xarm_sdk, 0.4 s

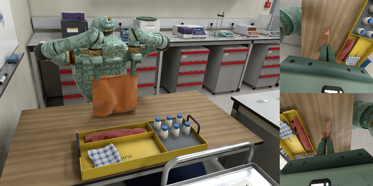R 536 -102 1047, 2 1 -100, -100 1 -2, 5. L 538 97 1053, 1 -1 -100, 100 1 1, 3. Base. Camera 1543 -262 1462, -83 34 -44, 35 93 5
right.set_servo_cartesian([535.6, -101.8, 1046.9, -179.0, 0.5, -90.4])
right.set_gripper_position(42)
left.set_servo_cartesian([538.4, 97.4, 1052.8, 179.5, 0.8, 90.5])
left.set_gripper_position(22)
base.move(0.0, 0.0, 0.0)

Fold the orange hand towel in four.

right.set_servo_cartesian([568.5, -102.9, 1030.1, -177.4, 0.3, -90.4])
right.set_gripper_position(37)
left.set_servo_cartesian([571.7, 98.4, 1034.6, 177.5, 0.5, 90.5])
left.set_gripper_position(27)
base.move(0.1, 0.0, 0.0)
